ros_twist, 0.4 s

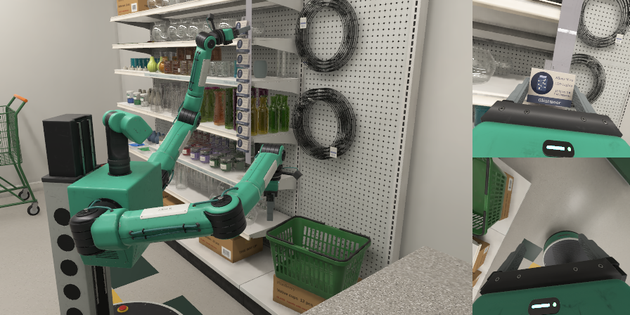R 572 87 683, 0 0 -100, 0 -100 0, 110. L 388 688 1338, 68 67 29, 70 -71 -1, 82. Camera 635 -1219 1228, -14 96 -26, 99 14 0

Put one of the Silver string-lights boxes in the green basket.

right_twist: {linear: {x: 0.000, y: 0.000, z: 0.000}, angular: {x: 0.00, y: 0.00, z: 0.00}}
right_gripper: {position: 0.110}
left_twist: {linear: {x: -0.078, y: -0.076, z: 0.003}, angular: {x: 0.00, y: 0.00, z: 0.00}}
left_gripper: {position: 0.073}
